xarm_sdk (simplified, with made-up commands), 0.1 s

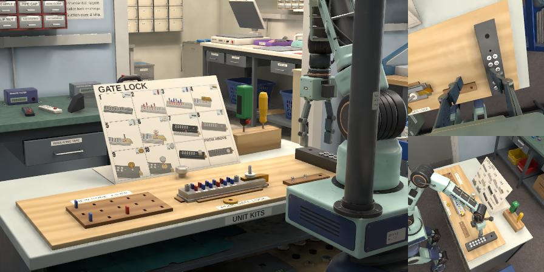R 449 -220 989, 0 1 -100, -2 -100 -1, 77. Base. Camera -841 912 1395, 84 -49 -23, -50 -86 0
arm.set_servo_cartesian([448.7, -220.0, 989.3, -179.3, 0.3, -1.1])
arm.set_gripper_position(475)
base.move(0.0, 0.0, 0.0)

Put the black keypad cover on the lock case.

arm.set_servo_cartesian([453.4, -261.8, 983.3, -179.8, 0.4, -0.1])
base.move(-0.1, 0.1, 0.0)
